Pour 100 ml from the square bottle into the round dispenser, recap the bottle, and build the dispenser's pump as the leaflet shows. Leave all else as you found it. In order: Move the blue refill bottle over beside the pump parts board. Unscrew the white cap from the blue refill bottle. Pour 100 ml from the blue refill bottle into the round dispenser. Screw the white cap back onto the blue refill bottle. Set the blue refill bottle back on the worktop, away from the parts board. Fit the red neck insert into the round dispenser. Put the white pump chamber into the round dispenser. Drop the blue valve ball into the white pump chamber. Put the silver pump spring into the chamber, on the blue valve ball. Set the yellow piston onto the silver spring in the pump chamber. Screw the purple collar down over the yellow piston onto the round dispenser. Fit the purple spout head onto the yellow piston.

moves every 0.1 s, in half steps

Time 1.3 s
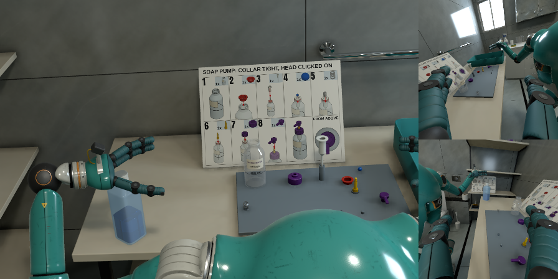C528 R605690563401507510509488599126t500425646i512574647m488574647e649745513 L457675553598507521518528406126t500575645i512426647m488426647e407728493

hold
R500494500 L500494500e509504515
R500478500e493484508 L500478498e524504536
R500464500502500500500e487470511 L500464498502500500500e531492544
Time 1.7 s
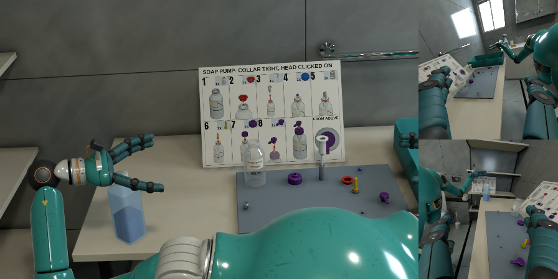C528 R605687563401506510509488599126t500425646i512574647m488574647e649743514 L457672553598507521518528406126t500575645i512426647m488426647e409729497

R500462500e487466507 L500462500e530482538
R500472500e492472503 L500472502e526484530
R500488500498500500500e494486502 L500488502498500500500e520496523
L500500502e511502513
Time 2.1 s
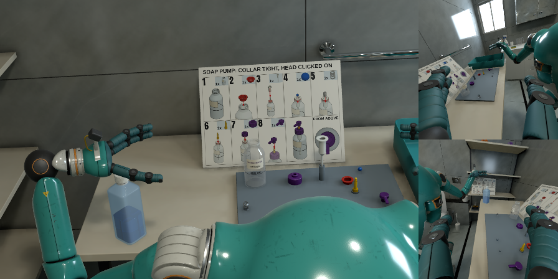C528 R605682563401507510509488599126t500425646i512574647m488574647e647737515 L457667553598507521518528406126t500575645i512426647m488426647e415726504

Le504502504
R500500500
hold
Rt500502500i500498500m500498500
R484490497498502494500t500511500i500489500m500489500
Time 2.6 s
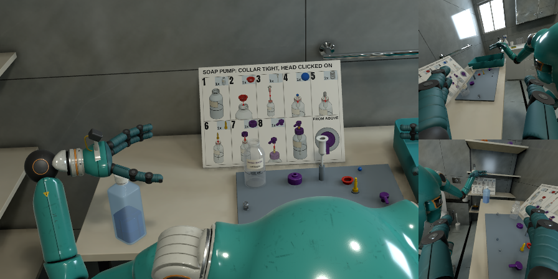C528 R604682563401507510509488599126t500427646i512572647m488572647e646738515 L457667553598507521518528406126t500575645i512426647m488426647e415727504

R466480494499504488500t500512500i500488500m500488500
R451472491499506478500t500510499i500489499m500489499
R443468488498508470500t500507499i500490499m500490499
R443466488498510466500t500506500i500489500m500489500
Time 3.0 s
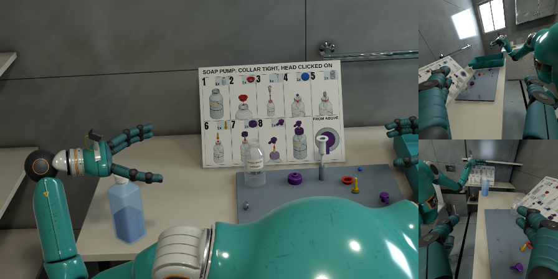C528 R593676561405526515512487598100t500440645i512557646m488557646e652730518 L457667553598507521518528406126t500575645i512426647m488426647e415726504

R447468490498510464500t500506500i500488500m500488500
R449470491498510464500t500506500i500487500m500487500
R451472491498510464500t500507500i500488500m500488500
R453474491498510464500t500508500i500488500m500488500
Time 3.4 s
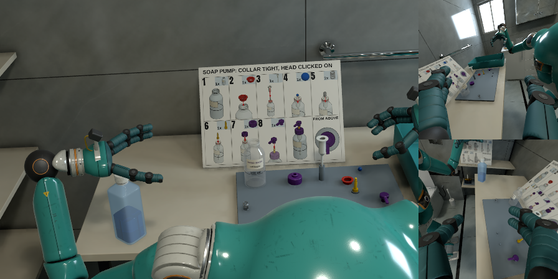C528 R582670560417552521515485598078t500447646i512542647m488542647e662708526 L457667553598507521518528406126t500575645i512426647m488426647e415726504

R455474491498510464500t500509500i500495500m500495500
R458476491500508468500t500509500i500495500m500495500
R462480491500508472500t500509500i500497500m500497500
R466484494498508474500t500509500
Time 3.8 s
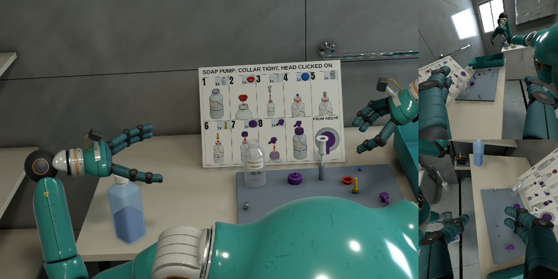C528 R574666558434571526518481597061t500458646i512536647m488536647e666677528 L457667553598507521518528406126t500575645i512426647m488426647e415726504

R472484496499506478500t500503500i500494500m500494500e490400499
R478486497499504484500t500515498i500486498m500486498
R478488497499504484500t500504500i500497500m500497500
R476486496499504484500t500501500i500504500m500504500
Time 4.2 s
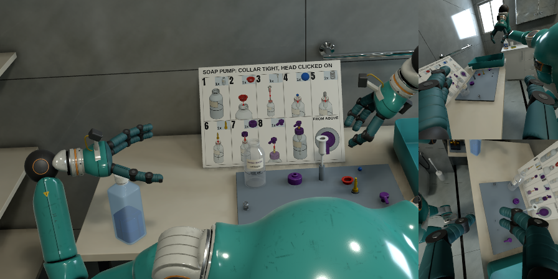C528 R569663557446580528519480596044t500468645i512528646m488528646e661661532 L457667553598507521518528406126t500575645i512426647m488426647e415727504

R468482496499506480500 L500500500
R458478495500508474500
R450474493500508470500e397430573
R443470490500508468500t500499500e396412549
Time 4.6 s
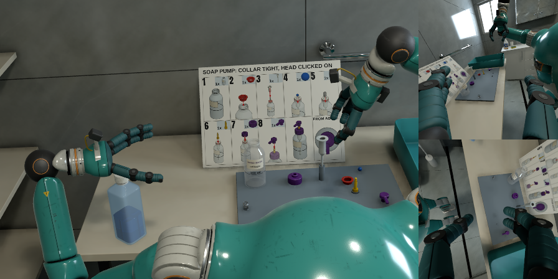C528 R560658556465589529520477595053t500465645i512534646m488534646e644650549 L457667553598507521518528406126t500575645i512426647m488426647e415727504

R443468488500508470500e404406524
R451474489499506478500e423424507
R466482494501504488500e454450497
R484492497
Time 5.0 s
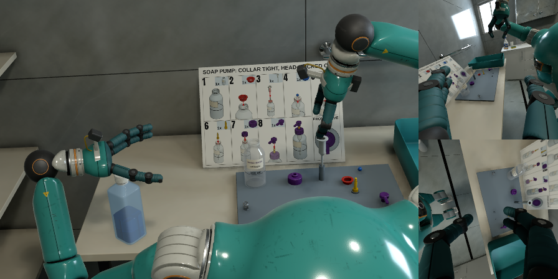C528 R551653554480593530521474594053t500464645i512535646m488535646e627634552 L457667553598507521518528406126t500575645i512426647m488426647e415727504

R496498500500500500500
hold
hold
B500500502
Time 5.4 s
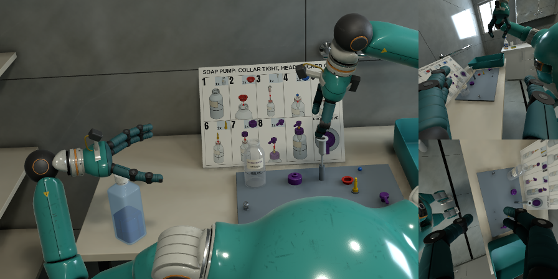C528 R550653554480593530521474594053t500464645i512535646m488535646e626633552 L457667553598507521518528406126t500575645i512426647m488426647e415726504

B500498511
B501494525
B502490539
B502488551
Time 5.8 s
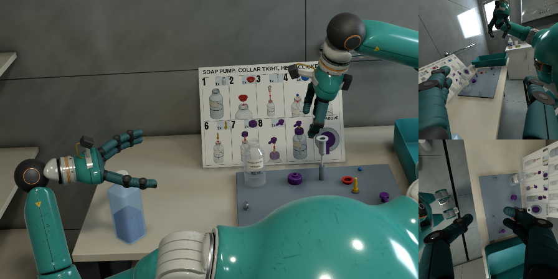C528 R545653556477593528512474596053t500464645i512535646m488535646e622634558 L452667546595507529526528408126t500575645i512426647m488426647e415726496

R502500500 B502486560
B503485567
B503484571
B503484572
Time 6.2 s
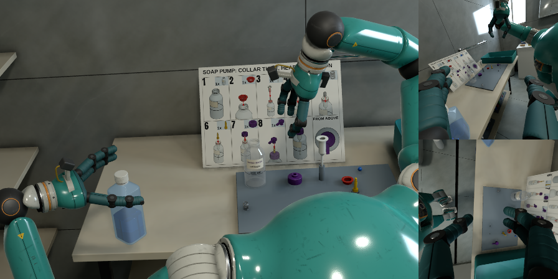C528 R532653557472593523492474596053t500464645i512535646m488535646e608634575 L443667529587507548545528415126t500575645i512426647m488426647e417726473

B503484570
B503485564
B502487555
B502490544
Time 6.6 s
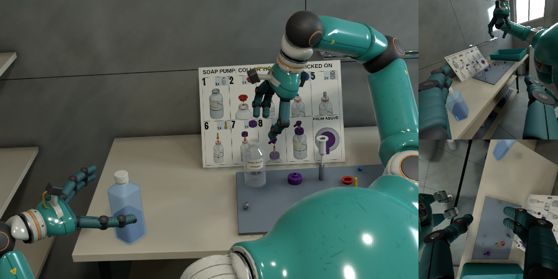C528 R521653556468593517474474593053t500464645i512535646m488535646e591634589 L439667512577507564560528425126t500575645i512426647m488426647e423727451

B501493532
B500496518
hold
hold
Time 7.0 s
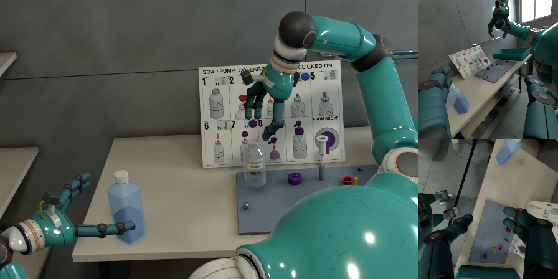C528 R518653556467593515470474592053t500464645i512535646m488535646e585634592 L438667507574507567563528428126t500575645i512426647m488426647e426727444

hold
hold
hold
L494514515497498501500t500497500i500504500m500504500
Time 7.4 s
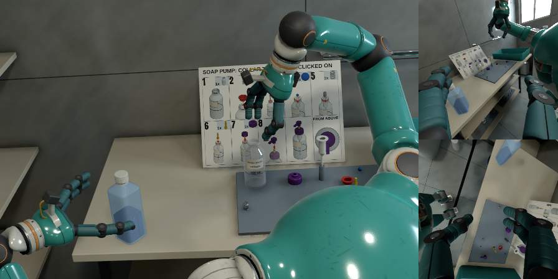C528 R518653556467593515470474592053t500464645i512535646m488535646e585634592 L438667508574507567563528428126t500575645i512426647m488426647e426726445

L486530534496496499500t500488500i500512500m500512500
L480544554491494499500t500488500i500512500m500512500
L477554566486492500500t500490500i500511500m500511500
L474560574481490499500t500493500i500504500m500504500
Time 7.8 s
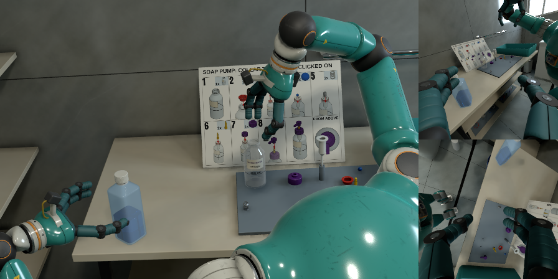C528 R518653556467593515470474592053t500464645i512535646m488535646e585634592 L434676518571512569566523428107t500563646i512439647m488439647e427728447

L473562576479488498500t500494500i500504500m500504500
L471562575478486500500i500504500m500504500
L471562575476484500500t500501500
L473562576478484500500t500500499i500503500m500503500
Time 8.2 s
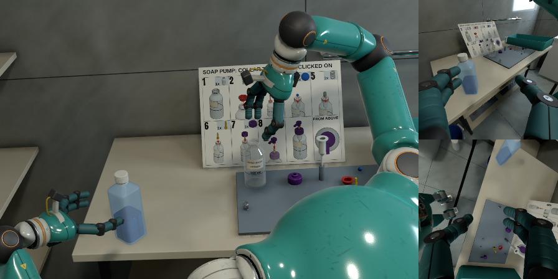C528 R518653556467593516470474592053t500464645i512535646m488535646e585634592 L427692537563524573574509433097t500558646i512444647m488444647e426727451

L473562576479486498500t500499500
L472558573481488499500t500487501i500510501m500510501
L475554565486490500500t500497500i500503500m500503500
L482542551492494502500t500488500i500509500m500509500
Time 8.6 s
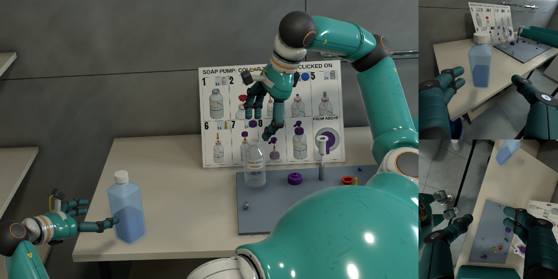C528 R518653556467593516470474592053t500464645i512535646m488535646e585634592 L421705553558533574579501438085t500551646i512450647m488450647e426726458

L488530535494496501500t500505499i500495499m500495499
L493514517
hold
L500500500
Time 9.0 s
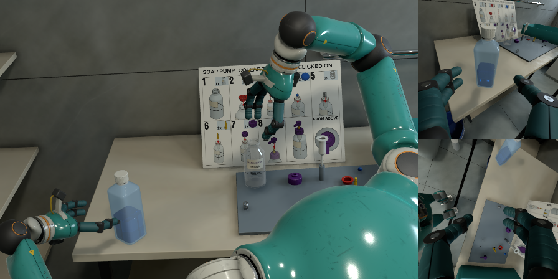C528 R518653556467593515470474592053t500464645i512535646m488535646e585634592 L420707556557534575579500439093t500555645i512445646m488445646e426725461

Li500499500m500499500
L502502504
L513508521500502500500
L523514540500506500500
L531520557500508500500e514504551
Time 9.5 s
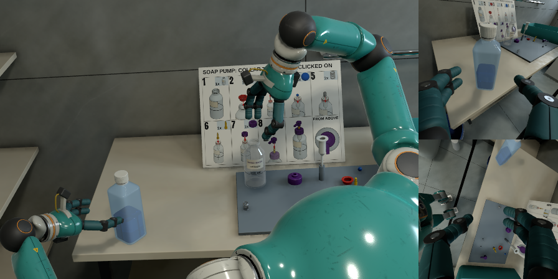C528 R518653556467593515470474592053t500464645i512535646m488535646e585634592 L422709560559534573578500438094t500556645i512445646m488445646e426725465

L537524564500510500500
L539522556
L536520544
L530516535
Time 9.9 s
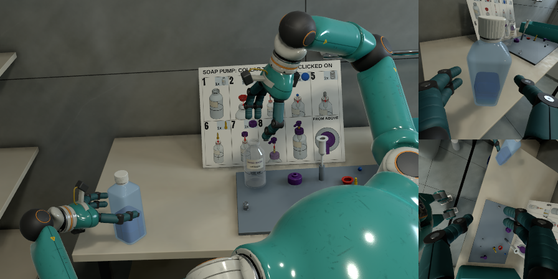C528 R518653556467593515470474592053t500464645i512535646m488535646e585633592 L430714572562534571575500434094t500556645i512445646m488445646e430727474

L524514529
L515508517
hold
hold
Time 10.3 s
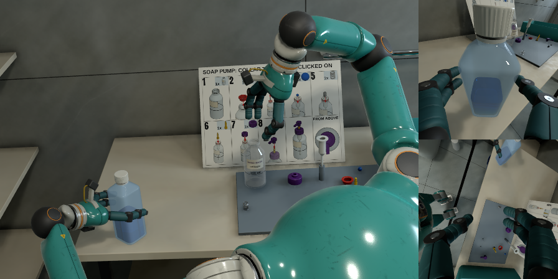C528 R518653556467593515470474592053t500464645i512535646m488535646e585633592 L434716577562534571575500434094t500556645i512445646m488445646e431727476

L500500500
Lt500495500i500505500m500505500
hold
Lt500495500i500505500m500505500
Li500505500m500505500
Li500505500m500505500
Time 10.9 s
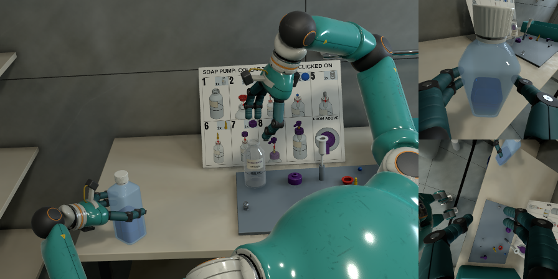C528 R518653556467593515470474592053t500464645i512535646m488535646e585633592 L434716577562534571575500434083t500550645i512450646m488450646e431728476

Lt500499500i500505500m500505500
Lt500497500i500505500m500505500
Lt500497500i500505500m500505500
Lt500496500i500505500m500505500
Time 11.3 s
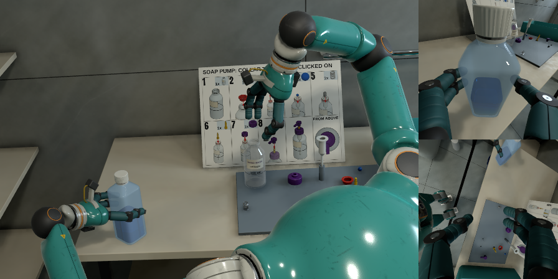C528 R518653556467593515470474592053t500464645i512535646m488535646e585633592 L434716577562534571575500434075t500548645i512456646m488456646e431728476

Lt500496500i500505500m500505500
Lt500496500i500505500m500505500
Lt500497500i500505500m500505500
Lt500495500i500505500m500499500
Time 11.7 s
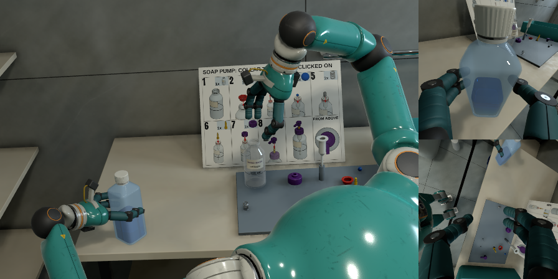C528 R518653556467593515470474592053t500464645i512535646m488535646e585633592 L434716577562534571575500434066t500544645i512461646m488461646e431728476

Lt500495500i500505500m500498500
Lt500495500i500500501m500498500
Lt500493499i500506499m500507499
Lt500478496i500519496m500519497
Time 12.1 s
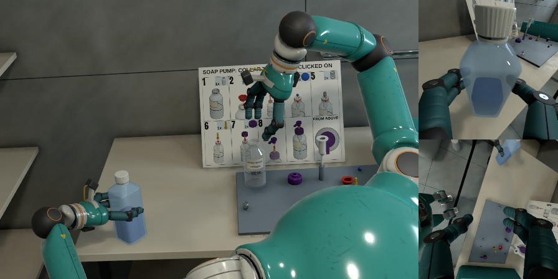C528 R518653556467593515470474592053t500464645i512535646m488535646e585633592 L434716577562534571575500434062t500540645i512462647m488461646e431728476

Lt500465489i500531491m500529493
Lt500462487i500532491m500530492
Lt500461486i500533491m500531492
Li500533490
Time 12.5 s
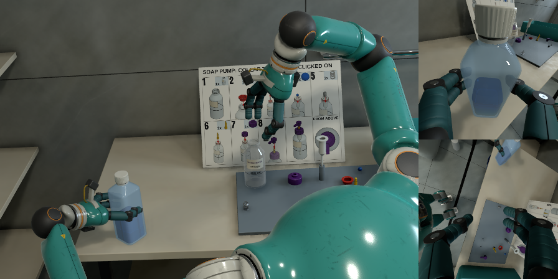C528 R518653556467593515470474592053t500464645i512535646m488535646e585633592 L434716577562534571575500434056t500538645i512465646m488464646e431728476

Lm500531492
hold
R499500502500504500500 L498496499
R493504510492520502500e513490495 L498480499
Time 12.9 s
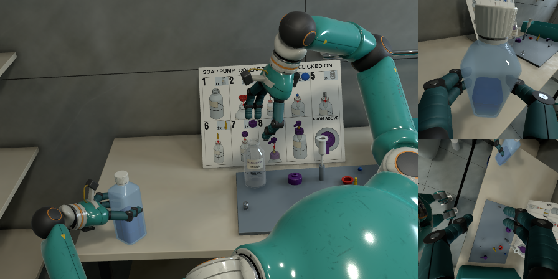C528 R518653556467593516471474592053t500464645i512535646m488535646e585633592 L434716577562534571575500434056t500538645i512465646m488465646e431727476

R488508518483540503500e517488492 L503462499
R484510523477562506500e511492495 L519452504
R482512526472578505500e504496498 L542454506500498500500
R482512526471588507500e501494496 L568466510500496500500
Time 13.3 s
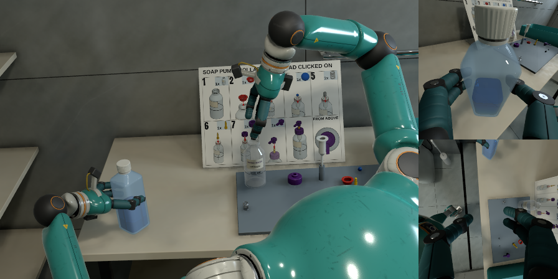C528 R514655561471595514514490598053t500464645i512535646m488535646e587631591 L438707577561534571576500435056t500538645i512465646m488465646e430725478

R484510523471592507500e498494496 L590484513500496500500
R485508522472592505500e498492496 L601494515500496500500
R487508520472592505500e496492495 L601496515501496498500
R487510520473594504500e496492495 L599502514501496498500
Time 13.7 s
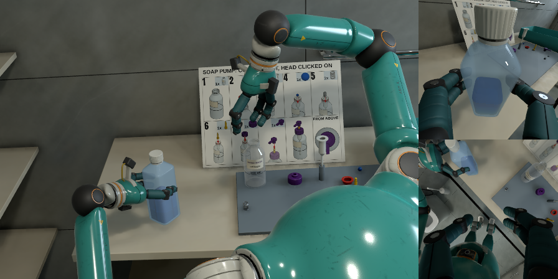C528 R511658566476596511575511566053t500464645i512535646m488535646e587630590 L459705580559534573578500437056t500538645i512465646m488465646e435731479

R487510520476594503500e495490494 L601504515e534526521
R488508518479594503500e489496498 L601502515500498500500e535522526
R488508518479594503500 L599502514500496500500e537518528
R488508518479596503500 L594500515e536514529
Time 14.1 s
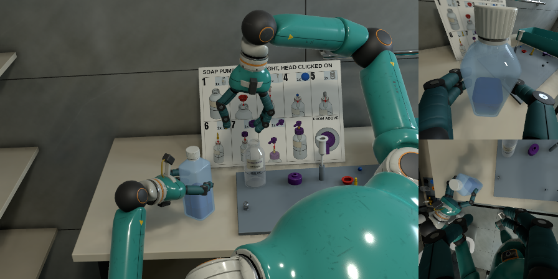C528 R508660570482598509598518498053t500464645i512535646m488535646e584629589 L481706584557534575580500440056t500538645i512465646m488465646e443736484

R488508518482596502500 L586500512e533512530
R488508518483596500500 L566498509500500500500e528508524
R488508518484596499500 L544498506
R486506517486596500500 L522498503
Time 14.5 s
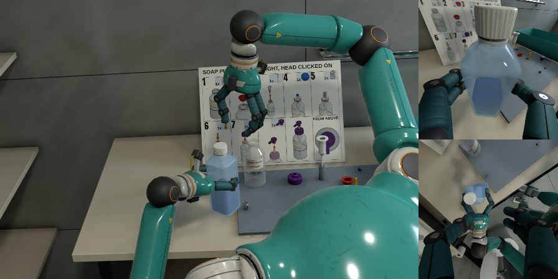C528 R506661574487599506577514438053t500464645i512535646m488535646e582626587 L495706586556534575580500440056t500538645i512465646m488465646e449737490

R485508519487596498500 L507498500
R487508520487596498500
R487510520489596498500
R485510522492596497500e482488488
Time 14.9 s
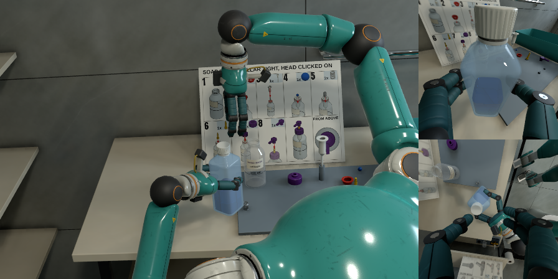C528 R503663578493600503507504400053t500464645i512535646m488535646e578625586 L497706586557534575580500440056t500538645i512465646m488465646e449737490

R484510523493596496500e478486485
R482510526493592496500e476490489
R482512526495586497500e475494490
R484512523496568495500
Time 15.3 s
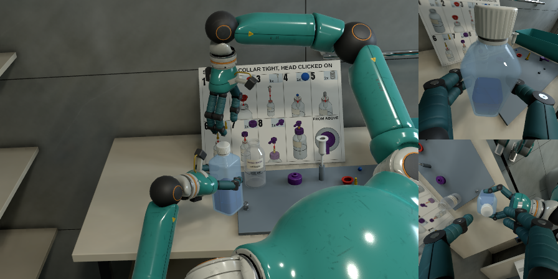C528 R499666584498600501441500419053t500464645i512535646m488535646e573623583 L497706586557534575580500440056t500538645i512465646m488465646e449737490

R487508520498548496500 L500500500
R492504512500524500500
hold
R500500500500500500500
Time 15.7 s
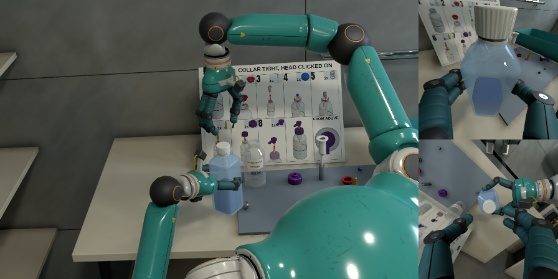C528 R497667587500600500425500434053t500464645i512535646m488535646e570623583 L497706586557534575580500440056t500538645i512465646m488465646e449737490

hold
hold
R498522499500522500500t500504500i500496500m500496500
R498544499500542500500t500505500
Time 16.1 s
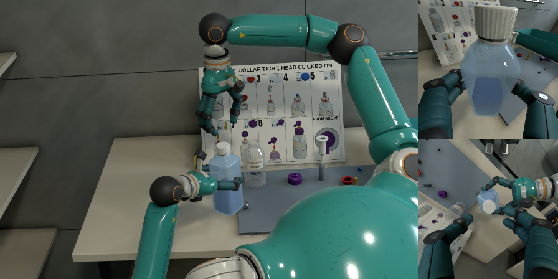C528 R497669587500600500421500439052t500465645i512534646m488534646e570623583 L497706586557534575580500440056t500538645i512465646m488465646e449737490

R500554500500546500500t500518496i500486498m500486498
R498552499502540501500t500504500i500497500m500497500
R498546499502522501500t500516495i500487497m500487497
R501536498500506500500t500493502i500504501m500504501
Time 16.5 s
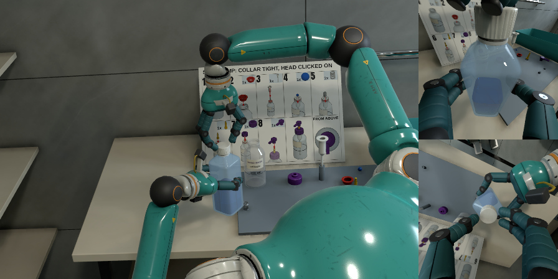C528 R497680587500600500407500463032t500476644i512525645m488525645e571625584 L497706586557534575580500440056t500538645i512465646m488465646e449737490

R503522499
Rt500488503i500508502m500508502
Rt500495501i500504501m500504501
Rt500499500i500501500m500501500
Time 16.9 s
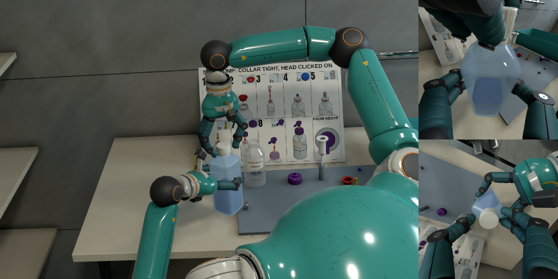C528 R497683587500600500407500463044t500469646i512530647m488530647e571626585 L497706586557534575580500440056t500538645i512465646m488465646e449737490

Rt500505500i500495500m500495500
hold
Rt500505500i500495500m500495500
Rt500505500i500495500m500495500
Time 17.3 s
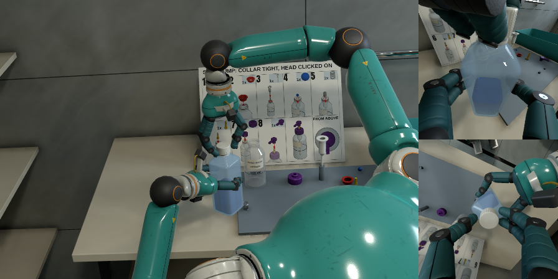C528 R497683587500600500407500463037t500472646i512526647m488526647e571626585 L497706586557534575580500440056t500538645i512465646m488465646e449737490

Rt500505500i500495500m500495500
Rt500505500i500495500m500495500
Rt500505500i500495500m500495500
Rt500500499i500495500m500500499
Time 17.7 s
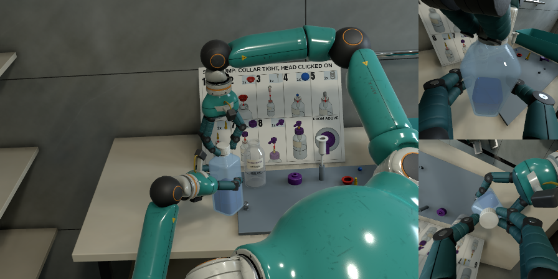C528 R497683587500600500407500463027t500477646i512521647m488522647e571626585 L497706586557534575580500440056t500538645i512465646m488465646e449737490

Rt500506498i500496499m500495499
Rt500519493i500487495m500486495
Rt500529487i500480492m500478492
Rt500523490i500484493m500482493
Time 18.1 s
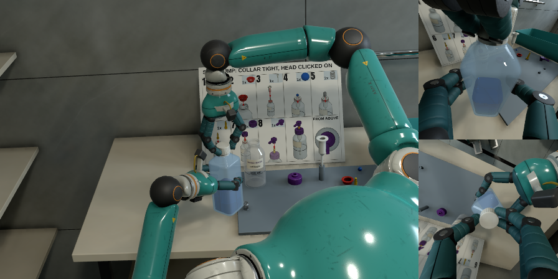C528 R497683586500600500407500463024t500479645i512519647m488521646e571626585 L497706586557534575580500440056t500538645i512465646m488465646e449737490

hold
hold
R500500500500478500500
R500498500500450500500 L500500500500498500500
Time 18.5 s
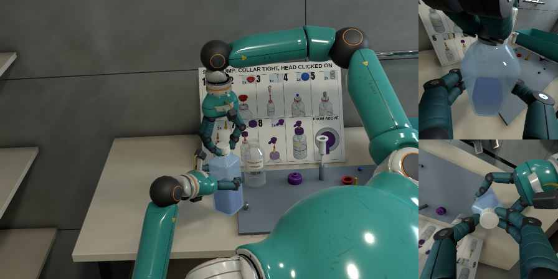C528 R497683587500600500408500461024t500479645i512519646m488521646e571626586 L497706586557534575580500440056t500538645i512465646m488465646e449737490

R499498502500424500500t500523490i500482493m500481493
R497498501500402500500t500526488i500479492m500479492e499514509
R498498499498392499500t500528486i500477491m500477491
R498498499498390499500t500530485i500476490m500476490 L501498498
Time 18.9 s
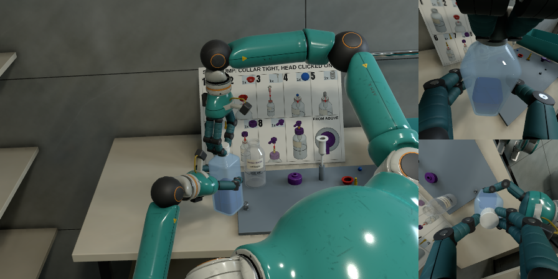C528 R497683587500600500456500410023t500480645i512519646m488521646e571630588 L497706586556534576581500441056t500538645i512465646m488465646e450738490

R498498499500390500500
R498498499500390500500e499514509
R498498499498390499500
R498498499498390499500
